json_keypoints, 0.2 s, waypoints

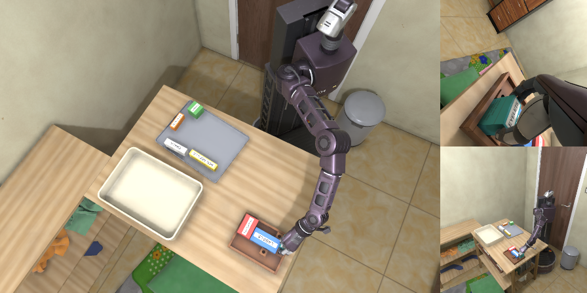R 580 -408 867, -24 -24 -94, 61 -79 4, 49, tips 13 8 104, 20 70 105, 5 70 105, -8 36 47, -18 35 43. Base. Camera 624 -607 2148, -37 9 -92, 39 92 -7
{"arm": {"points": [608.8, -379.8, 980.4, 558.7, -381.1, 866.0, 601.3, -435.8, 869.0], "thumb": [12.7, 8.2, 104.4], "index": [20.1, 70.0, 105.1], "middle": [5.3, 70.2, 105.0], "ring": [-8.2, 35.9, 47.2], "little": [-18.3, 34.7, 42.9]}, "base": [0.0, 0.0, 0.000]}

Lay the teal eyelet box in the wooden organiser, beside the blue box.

{"arm": {"points": [608.9, -378.8, 971.4, 563.5, -386.1, 857.3, 596.9, -428.9, 859.6], "thumb": [13.6, 24.3, 102.4], "index": [20.0, 63.0, 104.2], "middle": [5.2, 62.2, 103.2], "ring": [-8.2, 36.0, 47.0], "little": [-18.1, 34.7, 42.9]}, "base": [-0.1, 0.0, 0.000]}
